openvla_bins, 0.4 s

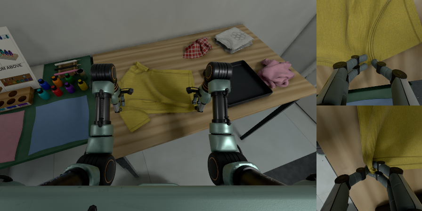R 184 7 725, -11 53 84, 2 -84 54, 0, tips 0 -3 142, 12 6 145, -12 3 144. L -184 5 729, 3 50 87, 4 87 -50, 8, tips 0 13 146, 12 -12 147, -12 -11 147. Base. Head 0 57. Camera 1449, 0 -54 -84

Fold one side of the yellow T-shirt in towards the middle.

128 128 128 128 123 132 0 128 128 128 128 128 128 128 128 128 125 126 116 139 126 113 61 128 133 128 128 123 128 128 122 128 128 128 128 128 128
